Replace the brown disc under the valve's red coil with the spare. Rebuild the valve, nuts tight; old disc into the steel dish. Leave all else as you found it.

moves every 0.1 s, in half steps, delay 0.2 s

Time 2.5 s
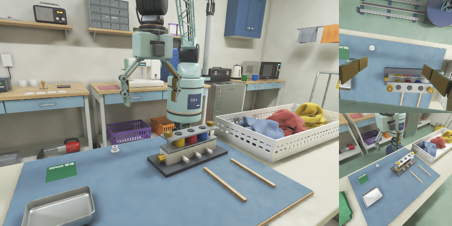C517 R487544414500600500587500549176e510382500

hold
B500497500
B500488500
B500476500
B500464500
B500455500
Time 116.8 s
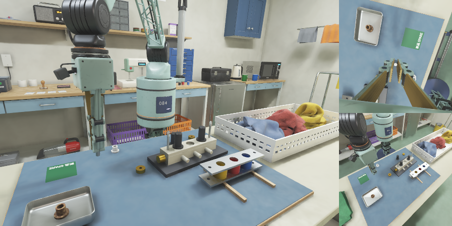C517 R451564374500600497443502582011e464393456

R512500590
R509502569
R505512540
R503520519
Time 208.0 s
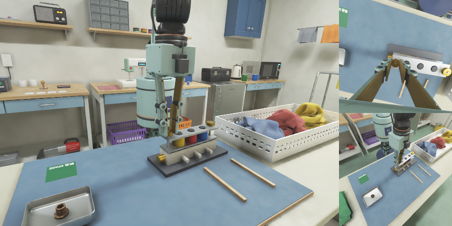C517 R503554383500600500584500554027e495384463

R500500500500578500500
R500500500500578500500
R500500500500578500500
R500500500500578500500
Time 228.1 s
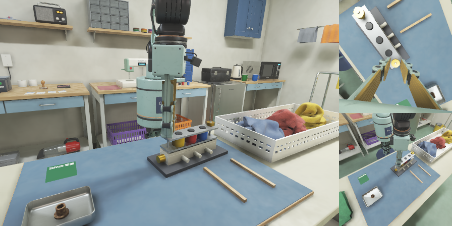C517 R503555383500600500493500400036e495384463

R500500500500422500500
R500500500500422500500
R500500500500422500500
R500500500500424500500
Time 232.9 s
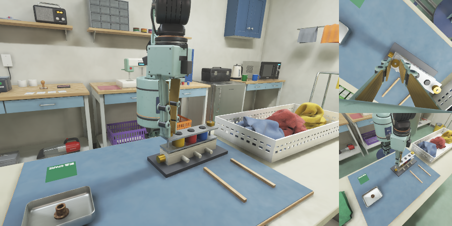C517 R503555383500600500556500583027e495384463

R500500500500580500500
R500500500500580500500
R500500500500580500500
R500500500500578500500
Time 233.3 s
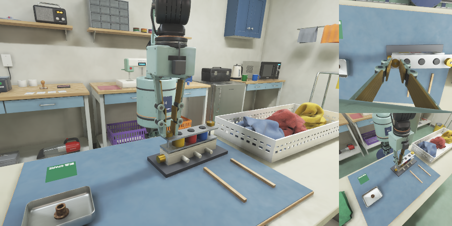C517 R503555383500600500593500536027e495384463

R500500500500580500500
R500500500500580500500
R500500500500580500500
R500500500500580500500
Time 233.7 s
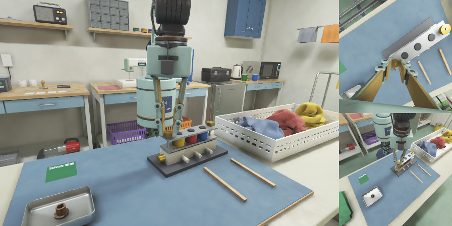C517 R503555383500600500597500477027e495384463

R501500502500580500500
R501500502500580500500
R500500500500582500500
R500500500500582500500
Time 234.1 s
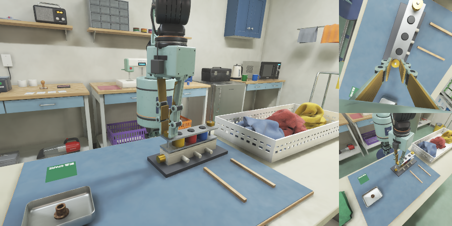C517 R503555383500600500567500425027e495384463

R500500500500580500500
R500500500499576498500
R500500500499548498500
R500498500500518500500
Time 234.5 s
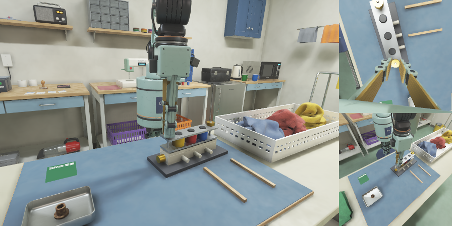C517 R503555383500600500513500401027e495385463

hold
hold
R500498500499528498500
R500498500499552498500
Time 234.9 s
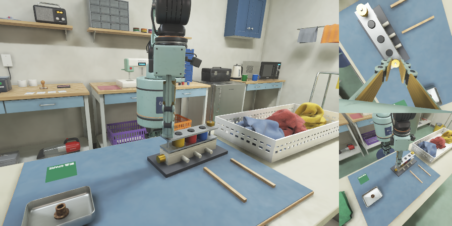C517 R503556383500600500492500400027e495384463

R500498500500560500500
R500498500500556500500
R500498500500536500500
hold
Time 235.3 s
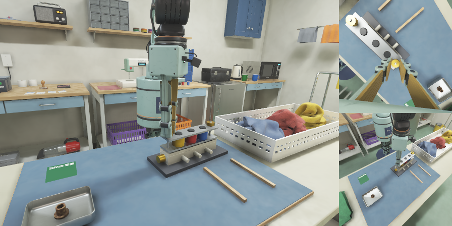C517 R503556383500600500459500409027e495384463

hold
hold
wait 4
R500498500500504500514
hold
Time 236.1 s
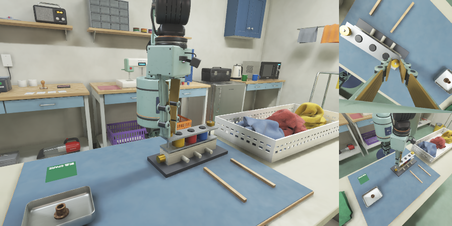C517 R503555383500600500451500413028e495384463

hold
hold
R500492500500494500500
R500476500500484500500
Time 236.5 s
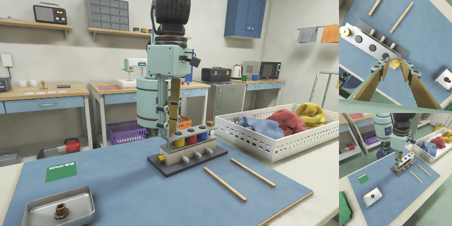C517 R503555383500600500450500414042e495384463

R507466505500472500500
R520468514500462500500
R540478529500450500500
R562488542501438502500
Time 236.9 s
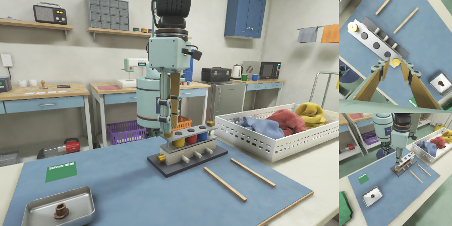C517 R504550384500600499464499407042e495382465

R580492553501430502500
R588494559503426500500
R589492561502422499500
R589492561502422499500
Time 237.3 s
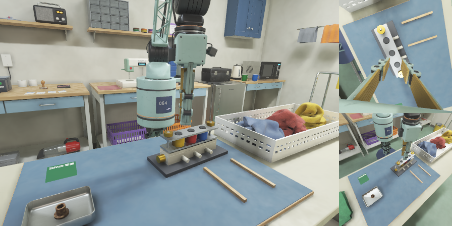C517 R521547395499600499520499402042e505375474

R582494559504428499500
R569496546503438497500
R547504531503452497500
R526516518503466497500
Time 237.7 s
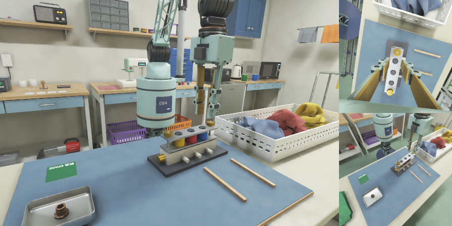C517 R537546407499600499564500423042e514372480

R511518506503480497500
R501510502
hold
hold
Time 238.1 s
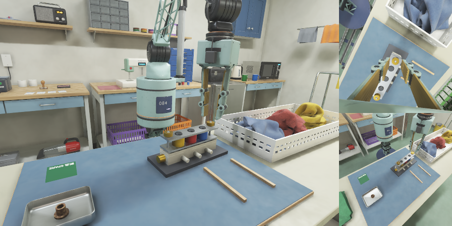C517 R542548410499600500580500440042e518372481

R499500498500500500500
R500502500
R500514500
R500528500
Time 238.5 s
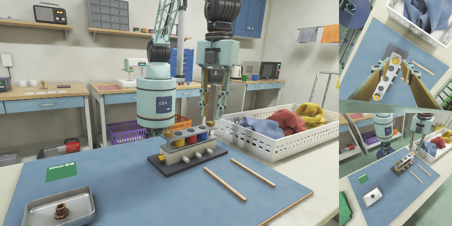C517 R542549410500600500580500440042e518372480

R500532500
R500526500
R500514500
hold
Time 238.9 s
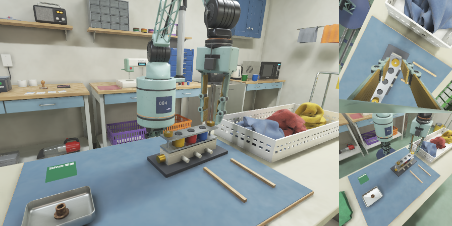C517 R542554410500600500580500440042e519375478

hold
R500500500500500500474
R500500500
hold
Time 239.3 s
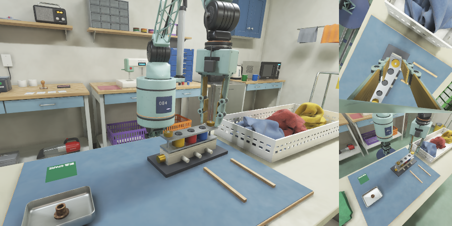C517 R542555410500600500580500440042e519376477

hold
hold
hold
hold
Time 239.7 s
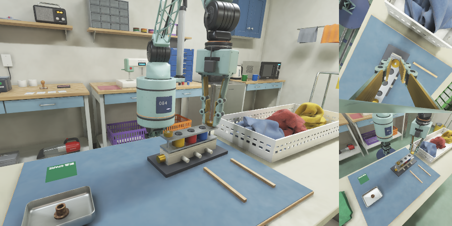C517 R542555410500600500580500440027e519376476

hold
R500500500500534500500
R500500500500568500500
R500500500500582500500
R500500500500582500500
R500500500500580500500
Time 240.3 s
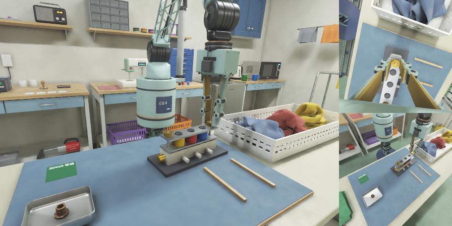C517 R542555410500600500558500418029e519376476

R500500500500554500500
hold
hold
hold
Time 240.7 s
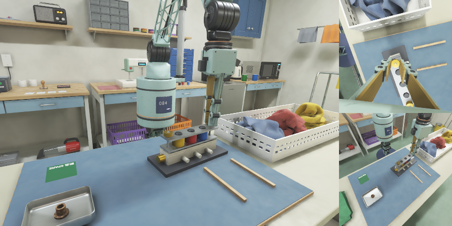C517 R542555410500600500514500401027e519376476

hold
hold
hold
hold
R500500500500500500518
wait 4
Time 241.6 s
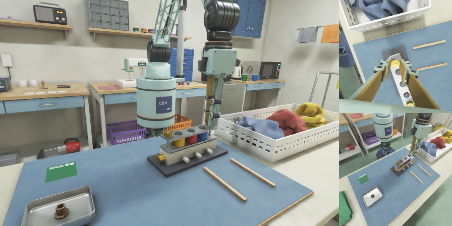C517 R542555410500600500514500401037e519376476

hold
R500496500
R500484500
R498466501
R498444504
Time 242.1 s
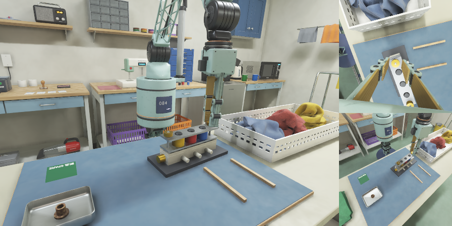C517 R542555410500600500514500401045e519376477

R498434510500500500535
R493432522
R486436539
R480438554
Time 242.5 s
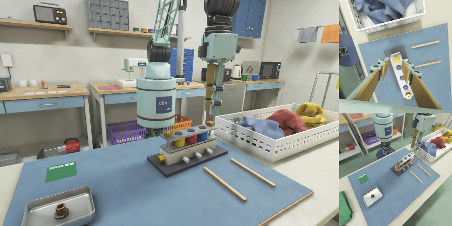C517 R542542412500600500514500401048e517370483

R477442565
R478448566
R482456555
R487468540
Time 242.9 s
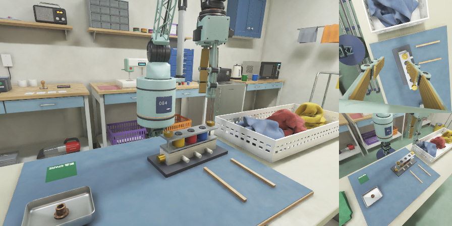C517 R537528425501600498514498401080e511356502

R491482523
R496494511
hold
hold
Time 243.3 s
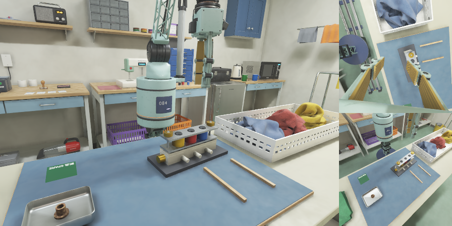C517 R535523431500600499514499401080e508352508

hold
hold
hold
hold
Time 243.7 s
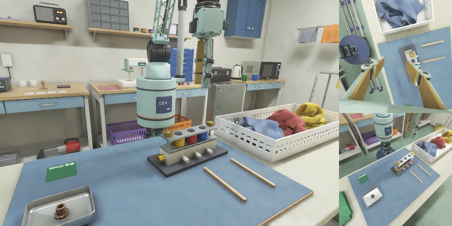C517 R535523431500600500514500401080e509352507

hold
hold
hold
hold
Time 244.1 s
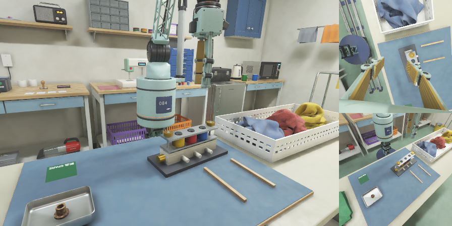C517 R535523431500600500514500401080e509352507

hold
hold
hold
hold
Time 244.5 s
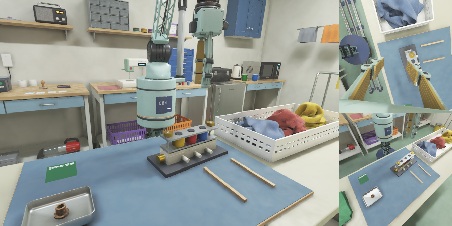C517 R535523431500600500514500401080e509352507

done
